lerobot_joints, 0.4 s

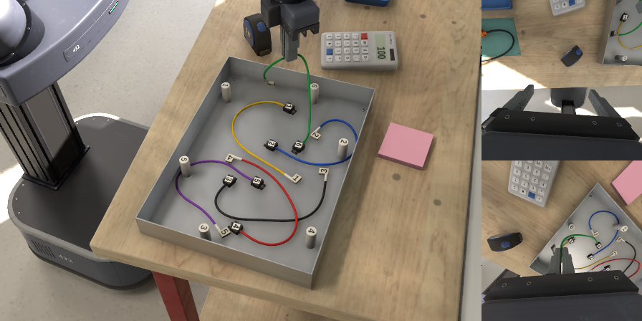R joints -23 62 -7 53 -13 73 -23, 607 -22 116, 0 0 -100, 74 -68 0, 3. L joints -24 25 -6 102 -19 61 28, 431 124 174, 0 0 -100, 0 -100 0, 110. Torso joints 542. Camera 871 -722 784, -29 54 -79, 91 41 -5
{"right_j1.pos": -23.3, "right_j2.pos": 61.7, "right_j3.pos": -6.9, "right_j4.pos": 53.2, "right_j5.pos": -13.4, "right_j6.pos": 72.6, "right_j7.pos": -22.9, "right_grip.pos": 2, "left_j1.pos": -23.9, "left_j2.pos": 24.7, "left_j3.pos": -6.4, "left_j4.pos": 102.3, "left_j5.pos": -18.9, "left_j6.pos": 60.8, "left_j7.pos": 28.4, "left_grip.pos": 100, "t1.pos": 541.7}

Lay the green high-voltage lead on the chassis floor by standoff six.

{"right_j1.pos": -21.6, "right_j2.pos": 67.6, "right_j3.pos": -5.8, "right_j4.pos": 47.1, "right_j5.pos": -14.1, "right_j6.pos": 72.4, "right_j7.pos": -27.9, "right_grip.pos": 0, "left_j1.pos": -23.9, "left_j2.pos": 24.7, "left_j3.pos": -6.4, "left_j4.pos": 102.4, "left_j5.pos": -18.9, "left_j6.pos": 60.8, "left_j7.pos": 28.4, "left_grip.pos": 100, "t1.pos": 541.7}
